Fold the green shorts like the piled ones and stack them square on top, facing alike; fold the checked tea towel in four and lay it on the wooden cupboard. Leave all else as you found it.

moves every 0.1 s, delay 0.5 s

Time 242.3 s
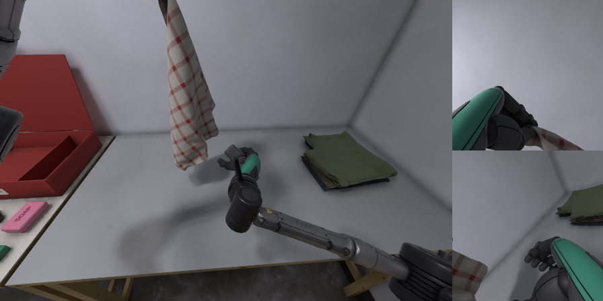C540 R505584346451537578585500553060t515509625i521584625m504584626r487585622l472586609e584586268 L469491366494579561508561421000t516458624i522449626m504456624r488453622l472451609e418527293 E500530

hold
hold
hold
hold
hold
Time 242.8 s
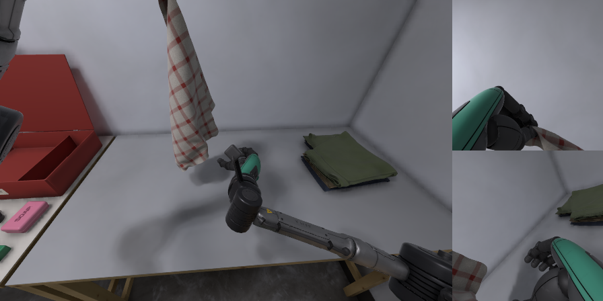C540 R505584346451537578585500553060t515509625i521584625m504584626r487585622l472586609e584586268 L469491366494579561508561421000t516458624i522449626m504456624r488453622l472451609e418527293 E500530

hold
hold
hold
hold
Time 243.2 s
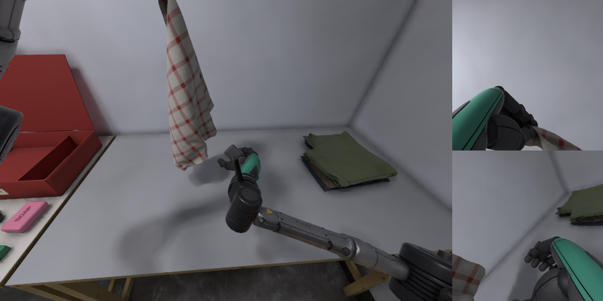C540 R505584346451537578585500553060t515509625i521584625m504584626r487585622l472586609e584586268 L469491366494579561508561421000t516458624i522449626m504456624r488453622l472451609e418527293 E500530

hold
hold
hold
hold
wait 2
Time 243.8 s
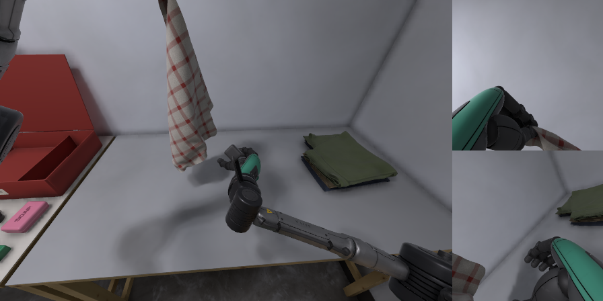C540 R505584346451537578585500553060t515509625i521584625m504584626r487585622l472586609e584586268 L469491366494579561508561421000t516458624i522449626m504456624r488453622l472451609e418527293 E500530

hold
hold
hold
hold
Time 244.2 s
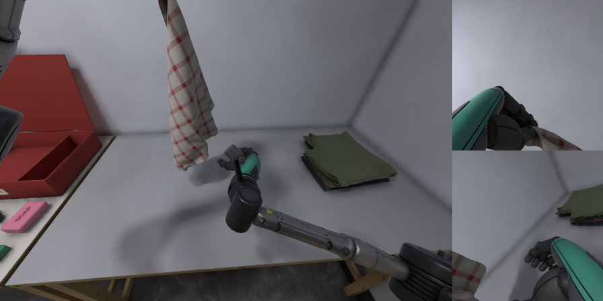C540 R505584346451537578585500553060t515509625i521584625m504584626r487585622l472586609e584586268 L469491366494579561508561421000t516458624i522449626m504456624r488453622l472451609e418527293 E500530

hold
hold
hold
hold
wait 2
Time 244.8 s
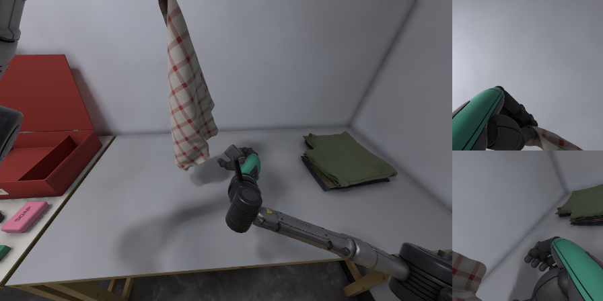C540 R505584346451537578585500553060t515509625i521584625m504584626r487585622l472586609e584586268 L469491366494579561508561421000t516458624i522449626m504456624r488453622l472451609e418527293 E500530

hold
hold
hold
R503499502499497501500
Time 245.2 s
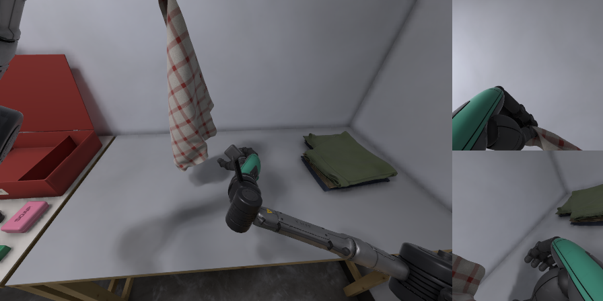C540 R505584346451537578585500553060t515509625i521584625m504584626r487585622l472586609e584586268 L469491366494579561508561421000t516458624i522449626m504456624r488453622l472451609e418527293 E500530

R505497504499493501500
R508496506500489501500
R509494508501486501500
R509494511500484501500
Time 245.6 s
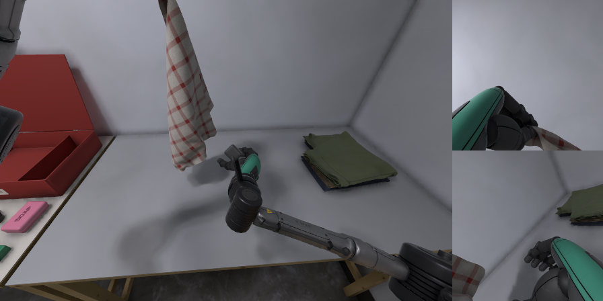C540 R505584346451537578585500553060t515509625i521584625m504584626r487585622l472586609e584586268 L469491366494579561508561421000t516458624i522449626m504456624r488453622l472451609e418527293 E500530

R509493512500483501500e530478494
R508493512500482502500e528476494
R507493513500482502500
R505492514500481501500
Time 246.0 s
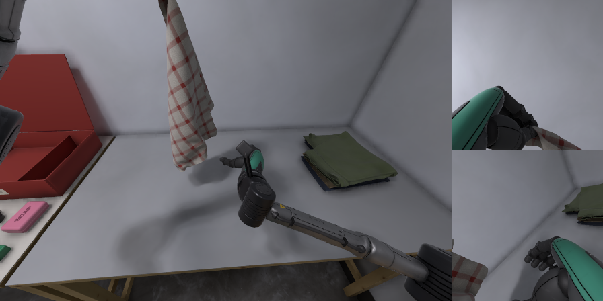C540 R507582348440537571576501565060t515509625i521584625m504584626r487585622l472586609e592583266 L469491366494579561508561421000t516458624i522449626m504456624r488453622l472451609e418527293 E500530

R504493514501481501500
R504493514501482501500
R503494514500482501500
R501494515500482501500
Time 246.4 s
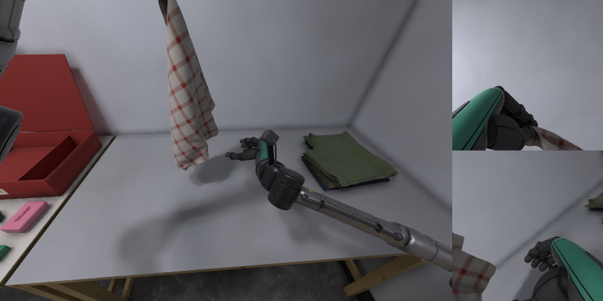C540 R509580353422535551555502583060t515509625i521584625m504584626r487585622l472586609e603574263 L469491366494579561508561421000t516458624i522449626m504456624r488453622l472451609e418527293 E500530

R500494515500482502500
R499495513501485501500
R498495511501488501500
R495497509500490501500
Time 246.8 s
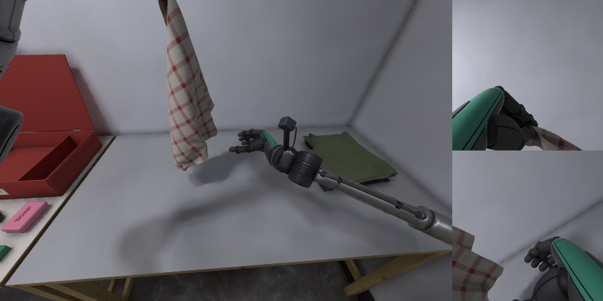C540 R509577357412534532535502594060t515509625i521584625m504584626r487585622l472586609e608565264 L469491367494579561508561421000t516458624i522449626m504456624r488453622l472451609e418527293 E500530

R497495511501491501500
R499495513501490500500
R499494515501488499500
R495495514501486499500
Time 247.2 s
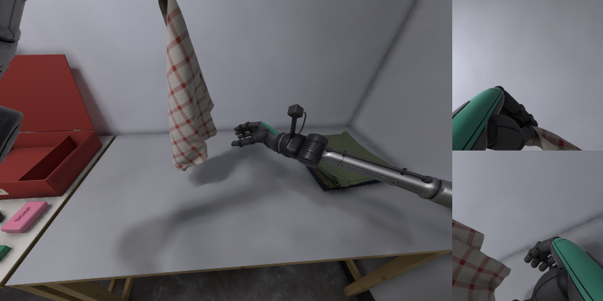C540 R508576361406532511513502599060t515509625i521584625m504584626r487585622l472586609e608551271 L469491367494579561508561421000t516458624i522449626m504456624r488453622l472451609e418527293 E500530

R491497513500485499500e466485519
R490498511500487500500e472499516
R492499509500490500500e477504513
R494500505500494500500e485503508
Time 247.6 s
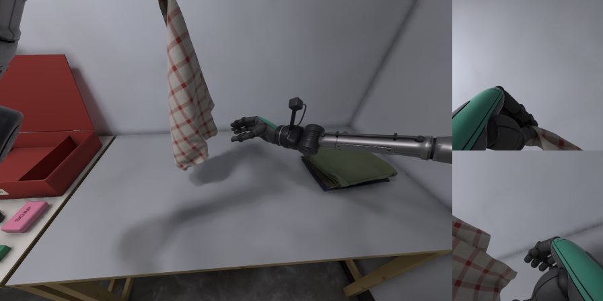C540 R506574367405531495495501600060t515509625i521584625m504584626r487585622l472586609e599527281 L469491366494579561508561421000t516458624i522449626m504456624r488453622l472451609e418527293 E500530

R497498502500497500500e494502503
hold
hold
hold
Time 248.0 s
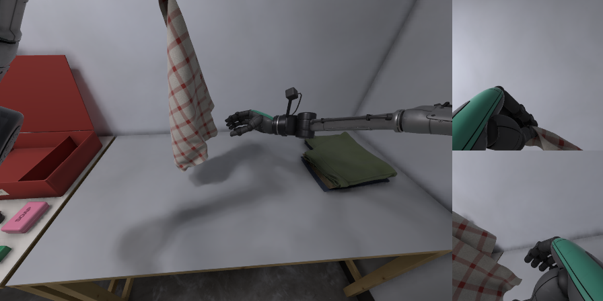C540 R502574371407530479478500598060t515509625i521584625m504584626r487585622l472586609e586525288 L469491367494579561508561421000t516458624i522449626m504456624r488453622l472451609e418528293 E500530

hold
hold
hold
R495501500
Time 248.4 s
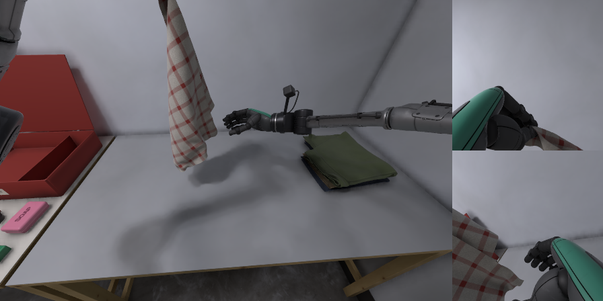C539 R502573371407530478477500597060t515509625i521584625m504584626r487585622l472586609e585525289 L469491367494579561508561421000t516458624i522449626m504456624r488453622l472451609e418527293 E500530

R489502501t500502500i500497500m500497500r500497500l500498500
R484503501t500504500i500495500m500495500r500495500l500496500
R482503500t500504500i500495500m500495500r500495500l500496500
R480504498t500504500i500495500m500495500r500495500l500496500
R481504498t500504500i500495500m500494500r500495500l500496500
R483504497t500504500i500495500r500495500l500496500
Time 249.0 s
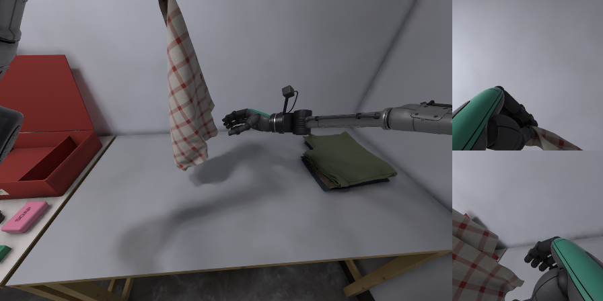C539 R499574371407530478477500597058t515510625i521583625m504583626r487583622l472585610e584526290 L469491367494579561508561421000t516458624i522449626m504456624r488453622l472451609e418527293 E500530

R487503497t500504500l500496500
R493502498t500504500
Ri500499500m500499500
Rt500508498i500495499m500497499
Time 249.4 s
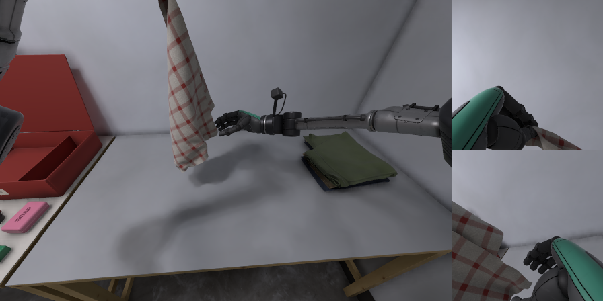C539 R491576371407530478477501597046t515515625i521576625m504575626r487577622l472579609e580528292 L469491367494579561508561421000t516458624i522449626m504456624r488453622l472451609e418527293 E500530

Rt500504500i500497500m500497500r500497500l500497500
Rt500504500m500498500r500495500l500496500
Rt501513497i500494499m500496499r500496500
Rt500501500i500499500m500499500
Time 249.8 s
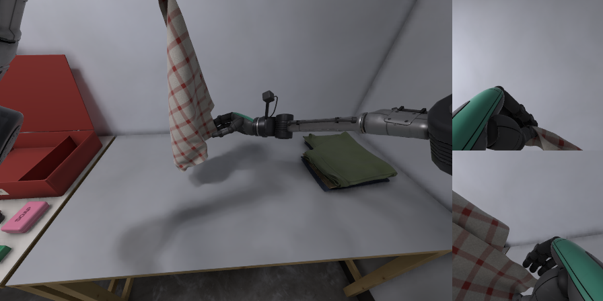C539 R489577370407530478477501597040t515519625i521574625m504574626r487574622l472576609e579529292 L469491367494579561508561421000t516458624i522449626m504456624r488453622l472451609e418527293 E500530

Rt500508498i500495499m500497499r500495500l500494500
Rt499496502i500501501m500499501r500497500l500498500
Rt499500501i500497500m500496500r500494500l500495500
Rt500500501m500496500r500494500l500494500
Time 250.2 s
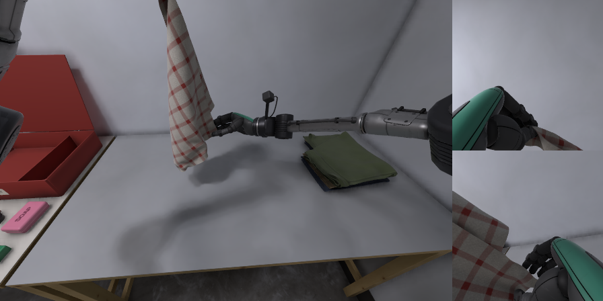C539 R489577370407530478477501597023t516530623i521567625m504569625r487570622l472573609e579529292 L469491367494579561508561421000t516458624i522449626m504456624r488453622l472451609e418527293 E500530

Rt500504500i500496500m500495500
Rt500504500i500497500m500496500r500494500l501494500
Rt500504500i500497500m500496500r500494500l501494500
Rt500504500i500496500m500495500r500494500l500494500
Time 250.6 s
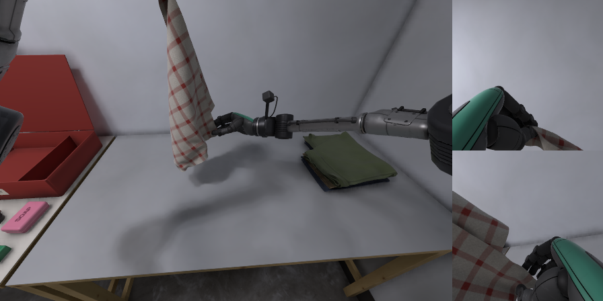C539 R489577370407530478477501597023t515529624i521566625m504566625r487564622l472568610e579529292 L469491367494579561508561421000t516458624i522449626m504456624r488453622l472451609e418527293 E500530

Rt500504500m500495500r500494500l500494500
Rt500504500i500496500m500495500r500495500l500495500
Rt500504500i500496500m500495500
Rt500504500i500496500m500495500r500494500l500494499
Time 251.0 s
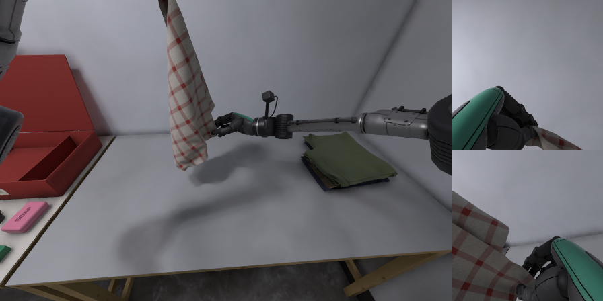C539 R489577370407530478477501597013t515533624i521562625m504561625r487557622l473559610e579529292 L469491367494579561508561421000t516458624i522449626m504456624r488453622l472451609e418527293 E500530

Rt500504500i500496500m500495500
Rt500504500i500496500m500495500
Rt500505500i500495500m500495500
Rt500506500i500494500m500495500
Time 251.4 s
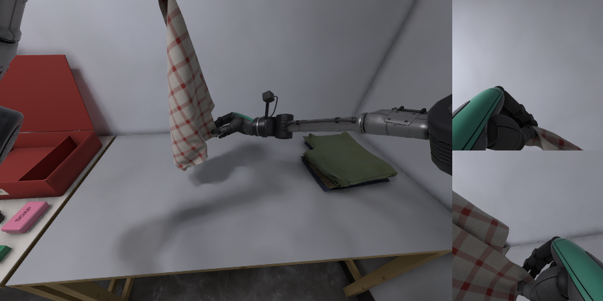C539 R489577370407530478477501597002t515538624i521557625m504554625r487551622l472553610e579529292 L469491367494579561508561421000t516458624i522449626m504456624r488453622l472451609e418527293 E500530

Ri500493499m500496499
Rt501511496m500495497
Rt503529488i498484494m501491495
Rt505546476i497475488m502487492
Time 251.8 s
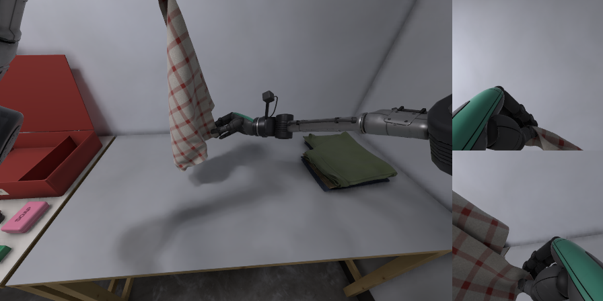C539 R489577370407530478477501597000t515540625i521554626m504550626r487547622l472549609e579529292 L469491367494579561508561421000t516458624i522449626m504456624r488453622l472451609e418527293 E500530

Rt507550472i498472486m502486492
hold
hold
hold
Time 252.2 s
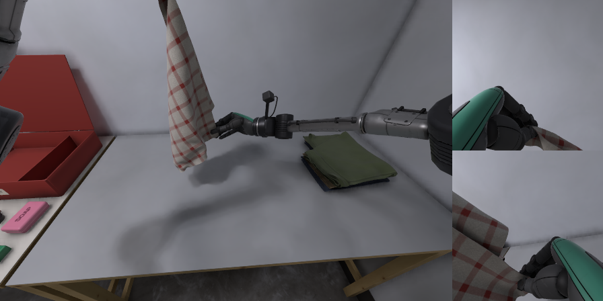C539 R489577370407530478477501597000t514540626i520552626m503548626r487546622l472549609e579529292 L469491367494579561508561421000t516458624i522449626m504456624r488453622l472451609e418527293 E500530

Rt507546472
hold
hold
hold
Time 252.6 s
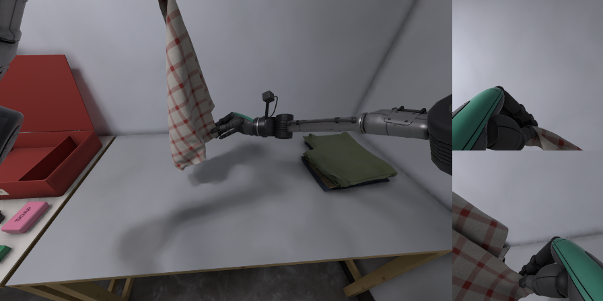C539 R489577370407530478477500597000t514544625i521551626m504549627r487546622l472549609e579529292 L469491367494579561508561421000t516458624i522449626m504456624r488453622l472451609e418527293 E500530

hold
hold
hold
hold
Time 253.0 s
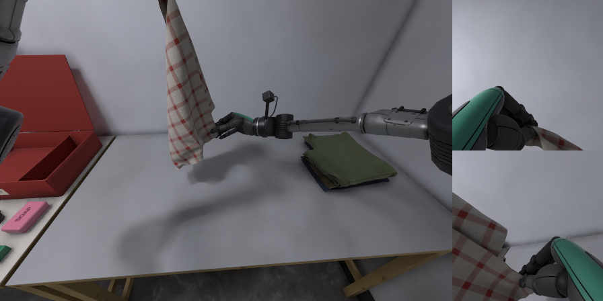C539 R489577370407530478477500597000t514544625i521551626m504549627r487546622l472549609e579529292 L469491367494579561508561421000t516458624i522449626m504456624r488453622l472451609e418527293 E500530

hold
hold
hold
hold
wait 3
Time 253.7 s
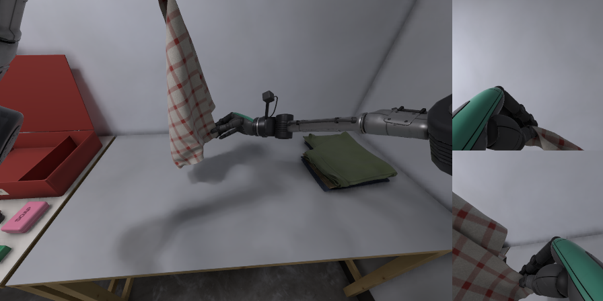C539 R489577370407530478477500597000t514544625i521551626m504549627r487546622l472549609e579529292 L469491367494579561508561421000t516458624i522449626m504456624r488453622l472451609e418527293 E500530

hold
hold
hold
hold
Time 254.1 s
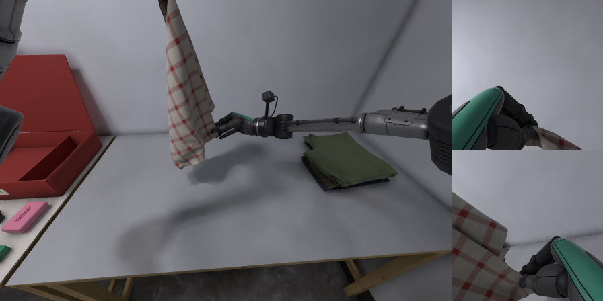C539 R489577370407530478477500597000t514544625i521551626m504549627r487546622l472549609e579529292 L469491367494579561508561421000t516458624i522449626m504456624r488453622l472451609e418527293 E500530

hold
R504499497502502498500 L497501498
R509498494503505497500 L494503495499501500500
R515497490505508496500 L492505492498501500500
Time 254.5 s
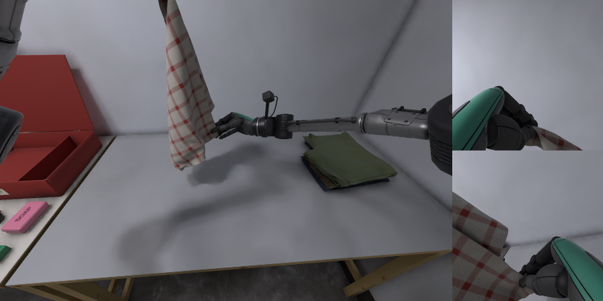C539 R489577370407530478477500597000t514544625i521551626m504549627r487546622l472549609e579529292 L469491367494579561508561421000t516458624i522449626m504456624r488453622l472451609e418527293 E500530

R518496487506509495500 L490506490497501500500
R520496485508510493500 L488509488496501500500
R520495484508511492500 L487510488495501500500
R520495483508511492500 L487512488495501500500
R520494483509511492500 L488513488495501500500
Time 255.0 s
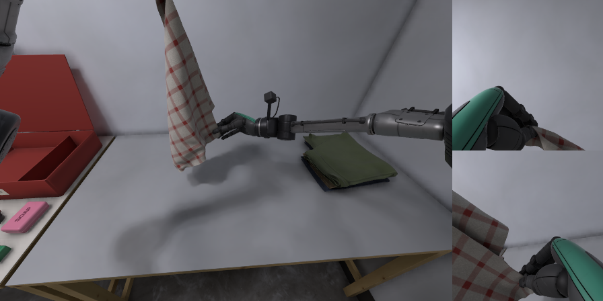C540 R492576368407534485483497598000t514544625i521551626m504549626r487546622l472549609e586528289 L468492365495580560507560421000t516458624i522449626m504456624r488453622l472451609e416529292 E500530

R521494484509512492500 L488513487496501500500
R521493485509513492500e520532473 L489514487496501500500
R520491485509512492500 L489515488496501500500
R517491484509512493500 L490516488495501500500
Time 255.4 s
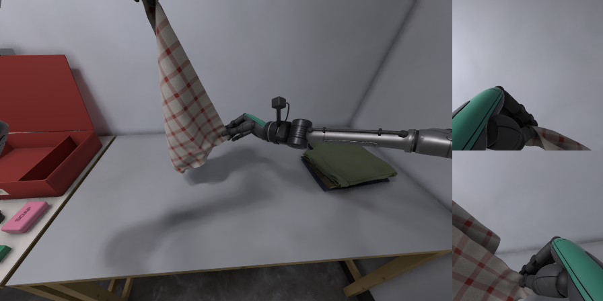C539 R500574363411545503497487599000t514544625i521551626m504549626r487546622l472549609e602536279 L462497360496583555506556417000t516458624i522449626m504456624r488453622l472451609e412532290 E500530

R516491484509512493500 L492516488495501500500
R516491485509511492500 L493517489495501500500
R515490486506509490500 L493518489495501500500e489507492
R514490486502506488500 L494518489495501500500
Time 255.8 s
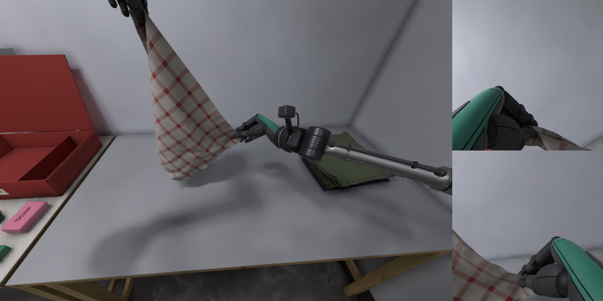C540 R510572357420554525512474596000t514544625i521551626m504549626r487546622l472549609e611550268 L458503355497586551505551414000t516458624i522449626m504456624r488453622l472451609e406536288 E500530

R513488487498503486500 L495519489496501500500
R514487488495502485500 L495521489496501500500
R514486488494501484500 L495522489495501500500
R513486487494500484500 L495523489495501500500
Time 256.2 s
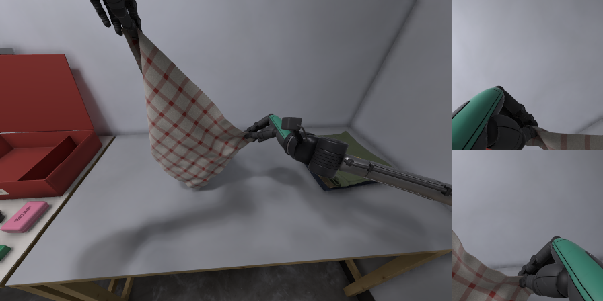C540 R518568352432559544523461589000t514544625i521551626m504549626r487546622l472549609e615551261 L455510350498589545504545411000t516458624i522449626m504456624r488453622l472451609e402539285 E500530

R512485487495500484500 L496524489496501500500
R511484488495501483500 L496526489496501500500
R511483488494501483500 L496527489496501500500
R510483488494501484500 L497528489495501500500
